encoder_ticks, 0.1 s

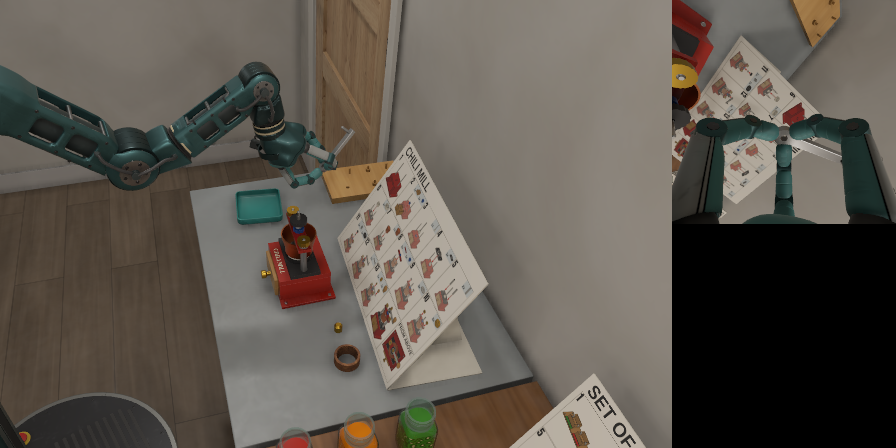R joints 11 38 81 -8 -111 -4, 673 -143 244, 71 -22 -66, 67 -3 74, 15, tips 0 -15 135, 14 8 136, -14 8 136. Torso joints 783. Base. Camera 73 -986 1025, 44 59 -67, 82 -58 3
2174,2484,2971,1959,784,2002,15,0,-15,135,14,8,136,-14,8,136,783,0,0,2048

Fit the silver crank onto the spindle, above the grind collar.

2204,2503,2946,2056,784,2209,0,0,-7,130,-4,-1,122,3,0,123,783,0,0,2048
